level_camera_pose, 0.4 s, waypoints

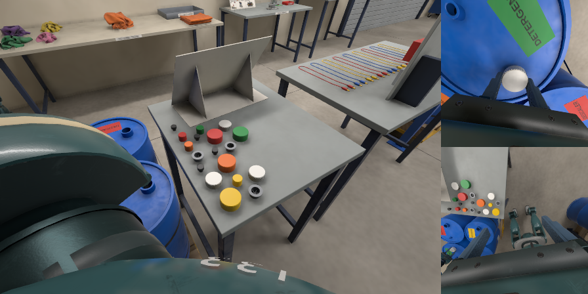R 212 21 242, 0 100 0, 77 0 -64, 110. L -603 470 444, 2 100 -1, 38 0 93, 49. Base. Head 40 44. Camera 499, 0 69 72, 100 0 0
R553505311500600500577500436110 L349617361502600499538500593049 B500500500 E500500

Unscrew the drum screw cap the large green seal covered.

L348617362501600500451501587039
